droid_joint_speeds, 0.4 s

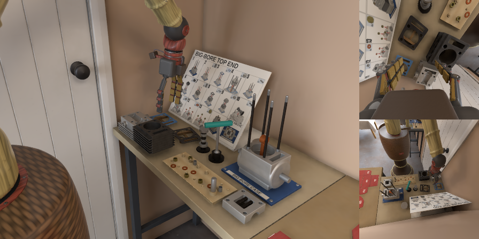R joints -9 40 26 67 10 48 83, 718 142 134, -3 13 -99, -99 -15 1, 95. Torso joints 265. Base. Camera -58 -507 562, 71 54 -44, 61 -79 0

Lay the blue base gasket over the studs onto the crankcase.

[-0.10, 0.49, -0.10, -0.39, 0.17, -0.20, 0.97, 0.23, 0.000, 0.000, 0.000, 0.000]
